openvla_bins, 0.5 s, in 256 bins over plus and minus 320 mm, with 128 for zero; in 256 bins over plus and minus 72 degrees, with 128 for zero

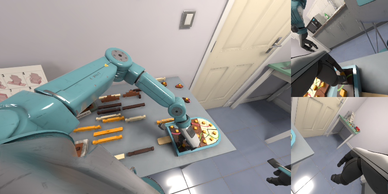R 472 292 354, 0 69 72, 91 -30 29, 18, tips 16 24 125, 15 70 125, 7 44 74. L 190 236 472, 1 69 72, -71 -51 50, 4, tips 15 -31 124, 16 -56 125, 7 -44 69. Base. Head 32 46. Camera 551, 0 -69 -72

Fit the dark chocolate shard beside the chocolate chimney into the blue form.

128 128 128 128 128 128 47 128 128 128 128 128 128 128 128 128 130 127 129 128 128 128 0 129 128 128 128 128 128 128 128 128 128 128 128 128 128
